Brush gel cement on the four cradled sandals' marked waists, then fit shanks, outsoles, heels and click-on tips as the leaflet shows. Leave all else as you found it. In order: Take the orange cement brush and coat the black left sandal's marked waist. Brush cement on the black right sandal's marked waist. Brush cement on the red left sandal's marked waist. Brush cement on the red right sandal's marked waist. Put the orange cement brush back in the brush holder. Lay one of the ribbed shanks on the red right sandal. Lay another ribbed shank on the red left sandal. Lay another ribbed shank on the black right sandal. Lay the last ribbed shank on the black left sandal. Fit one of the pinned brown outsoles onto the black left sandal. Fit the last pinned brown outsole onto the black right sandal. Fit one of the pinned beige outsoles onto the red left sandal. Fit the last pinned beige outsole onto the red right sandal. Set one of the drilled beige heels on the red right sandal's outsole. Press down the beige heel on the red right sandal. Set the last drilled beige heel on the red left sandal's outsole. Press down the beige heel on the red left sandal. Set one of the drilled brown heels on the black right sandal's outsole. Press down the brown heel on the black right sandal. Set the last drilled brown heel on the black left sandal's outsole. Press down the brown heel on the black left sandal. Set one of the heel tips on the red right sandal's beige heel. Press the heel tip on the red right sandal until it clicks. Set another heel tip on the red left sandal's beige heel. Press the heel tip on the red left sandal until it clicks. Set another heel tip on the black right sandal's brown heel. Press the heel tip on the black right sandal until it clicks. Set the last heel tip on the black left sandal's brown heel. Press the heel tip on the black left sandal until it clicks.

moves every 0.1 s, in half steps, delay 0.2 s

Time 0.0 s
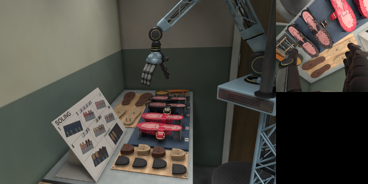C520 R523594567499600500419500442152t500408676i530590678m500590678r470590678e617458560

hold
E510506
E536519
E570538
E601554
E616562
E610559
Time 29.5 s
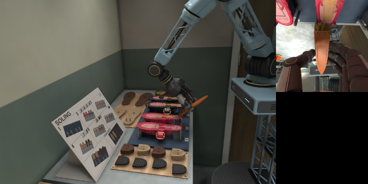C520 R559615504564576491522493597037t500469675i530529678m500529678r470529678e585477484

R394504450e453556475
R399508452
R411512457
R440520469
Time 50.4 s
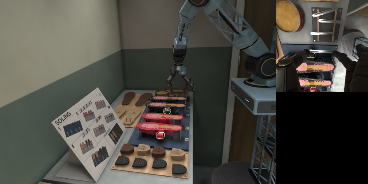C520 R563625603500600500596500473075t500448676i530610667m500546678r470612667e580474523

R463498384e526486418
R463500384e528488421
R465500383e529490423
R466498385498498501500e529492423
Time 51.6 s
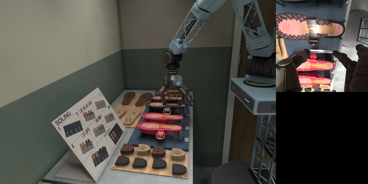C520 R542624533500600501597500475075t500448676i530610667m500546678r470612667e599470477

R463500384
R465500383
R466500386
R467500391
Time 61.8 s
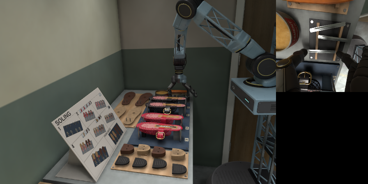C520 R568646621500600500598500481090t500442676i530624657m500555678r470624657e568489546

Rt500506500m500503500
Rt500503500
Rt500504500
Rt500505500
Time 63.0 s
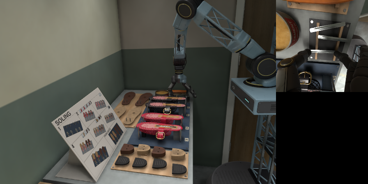C520 R568646621500600500598500481075t500452676i530617663m500550678r470618663e568489546

Ri500495503r500495503
Rr500498501
hold
Rr500499500
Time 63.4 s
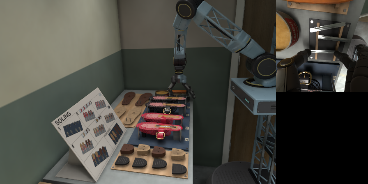C520 R568646621500600500598500481075t500452676i530611667m500550678r470611667e568489546

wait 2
R500496500
R500490500
R499480498
R498464492
R496444484
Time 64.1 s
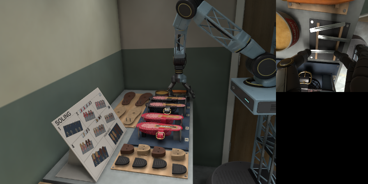C520 R568645621500600500598500481075t500452676i530611667m500550678r470610668e569488545

R489426467
R484420449
R477434426
R472452409499502498500
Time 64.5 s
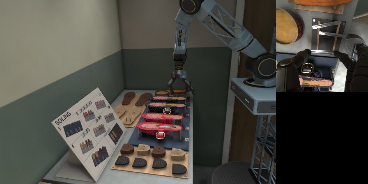C520 R567633617499600500598501480075t500452676i530611667m500550678r470610668e575479535

R467474395
R466488389
R464496386500502500500
R463498384
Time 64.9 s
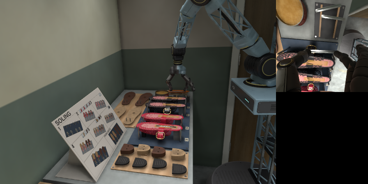C520 R561624598500600500598500480075t500452676i530611667m500550678r470610668e582473517

R463500384
R466500385e524496417
R464500386e525498419
R463500384500502500500
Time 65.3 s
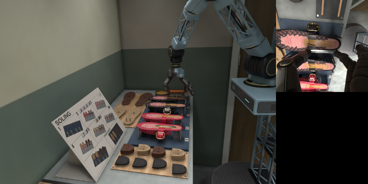C520 R554624575500600500598500479075t500452676i530611667m500550678r470610668e587471500

R464500386
R466500385
R464498386498502501500
R464500386
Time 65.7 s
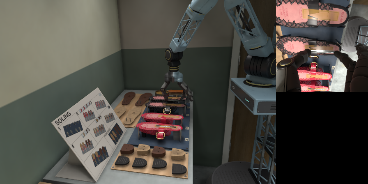C520 R547624552500600501597500477075t500452676i530611667m500550678r470610668e593471484

R465500387
R467500391
R472498409
R477498431
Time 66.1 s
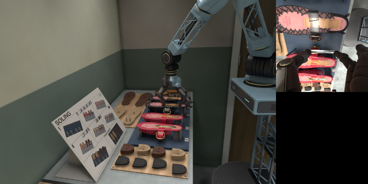C520 R540624529500600501597500476075t500452676i530611667m500550678r470610668e599473471

R485500460
R494500480
R499500494
hold
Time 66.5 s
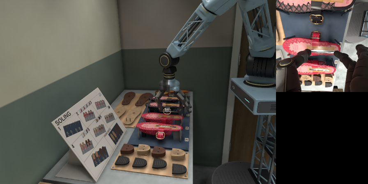C520 R536624516500600501597500476075t500452676i530611667m500550678r470610668e602474466

hold
hold
hold
hold
R499502503
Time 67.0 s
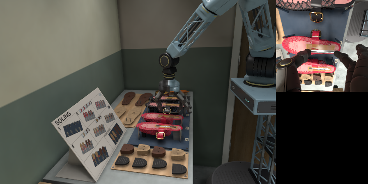C520 R535624516500600500597500477075t500452676i530611667m500550678r470610668e602474466

R499504503500502500500
R497512504
R497518504
R497524504
R499524503
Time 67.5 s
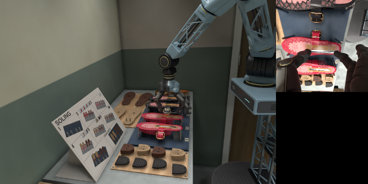C520 R535626516500600500597500476075t500452676i530611667m500550678r470610668e600475466

R501520502
R500514500
hold
hold
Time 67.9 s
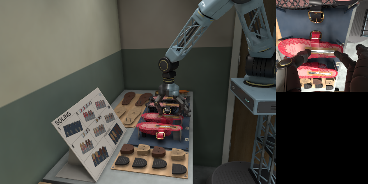C520 R535630517500600500597500476075t500452676i530611667m500550678r470610668e597477466

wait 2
Rt500503500r500501500
Rt500498500i500504498m500501500r500504498
Rt500488501i500509494m500509501r500509494
Rt500481500i500513490m500515500r500512491
Rt500482500r500511491
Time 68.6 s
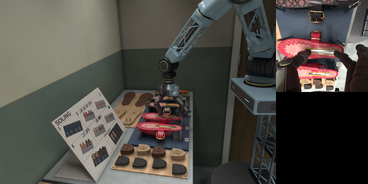C520 R535630517500600500597500476076t500451676i530613666m500550678r470613666e597477466

hold
hold
Rr500501499
Rt500499500m500501500
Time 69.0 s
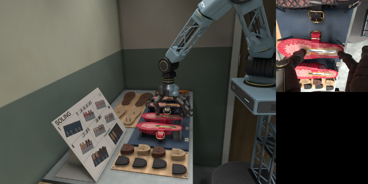C520 R535630517500600500597500476107t500434676i530624658m500564678r470624657e597477466

hold
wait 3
R500498500
R500496500
R499490503
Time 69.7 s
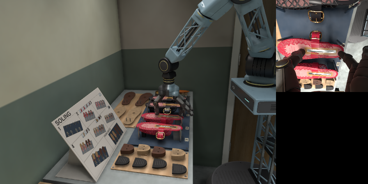C520 R535630517500600500597500476109t500432676i530624657m500565678r470625657e597477466

R501482506
R507476517
R514476531
R525482559
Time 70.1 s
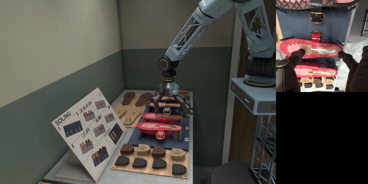C520 R535627518499600500597501476109t500432676i530624657m500565678r470625657e599475467

R533488582e489486542
R539496599
R542498604
R544500608
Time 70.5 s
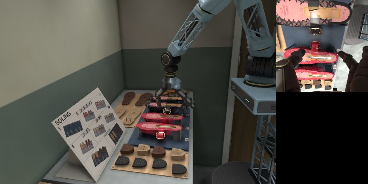C520 R541625532499600500597501476109t500432676i530624657m500565678r470625657e597472475

R545498610
R544500608501502497500
R542500609
R542500609500502500500
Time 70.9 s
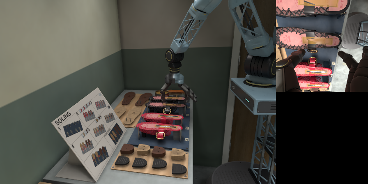C520 R550624554500600500597500476109t500432676i530624657m500565678r470625657e592469489

R543500611
R545498610502502499500
R544500608502502499500
R541500607
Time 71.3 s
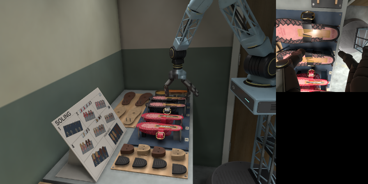C520 R559624576500600499597500475109t500432676i530624657m500565678r470625657e587469505

R542500609500504500500e474516571
R544504608e472520571
R542510604502502499500
R542522604
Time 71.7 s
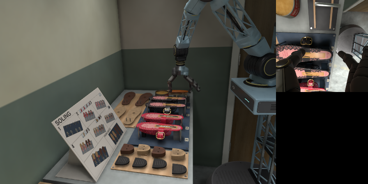C520 R567625598500600499596500473109t500432676i530624657m500565678r470625657e582472520

R540534601
R539546595
R536550589
R531546574
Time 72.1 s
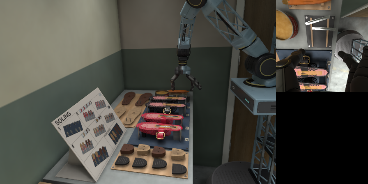C520 R576631618500600499596500473109t500432676i530624657m500565678r470625657e577479538

R524536558
R513520534
R507508517
hold
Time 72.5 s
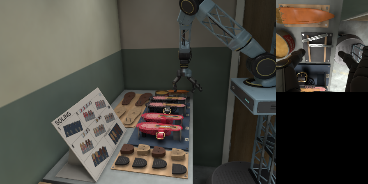C520 R581639631500600499596500473109t500432676i530624657m500565678r470625657e574485552

R501500502
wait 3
R500502500
R499504498
R499514498
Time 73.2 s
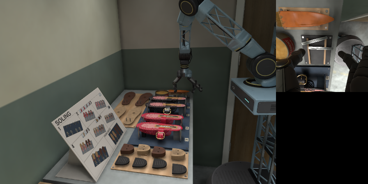C520 R581639631500600500596500473109t500432676i530624657m500565678r470625657e573486552

R499520498
R499526498
R499526498
R500522500
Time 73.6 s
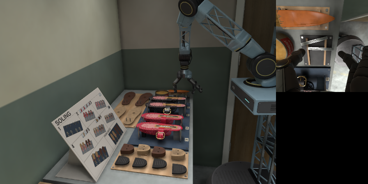C520 R581642631500600500596500473109t500432676i530624657m500565678r470625657e572487554

R501516502
R500508500
hold
hold
